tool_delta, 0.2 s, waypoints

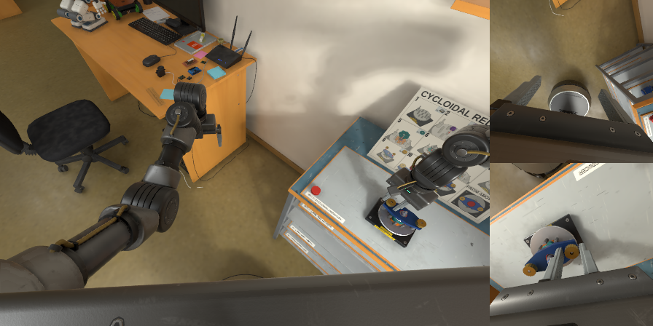R 472 664 289, 0 100 0, -52 0 86, 31. L -149 620 494, 0 100 0, 100 0 5, 110. Base. Camera 768, 0 83 55, 100 0 0

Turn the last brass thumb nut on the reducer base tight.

R500500499500500438500 L500500500
